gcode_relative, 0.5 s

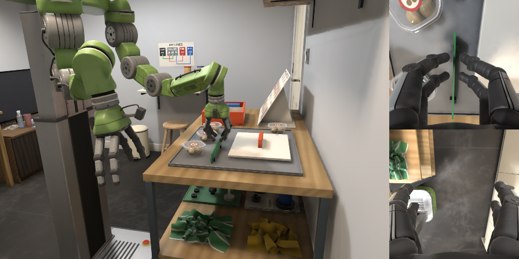R 417 -487 138, 18 0 -98, 3 -100 0, 126, tips 18 -74 147, 18 74 147, -18 74 147, -18 -74 147. L 565 0 69, 0 21 -98, 100 0 0, 14, tips 18 15 146, 18 -15 146, -18 -15 146, -18 15 146. Base. Camera 747 -1057 412, -24 93 -28, 97 25 -3

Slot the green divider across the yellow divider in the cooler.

T2 G91 G1 X0.1 Y0.3 Z-21.5 A0.0 B0.0 C0.0 S14.2
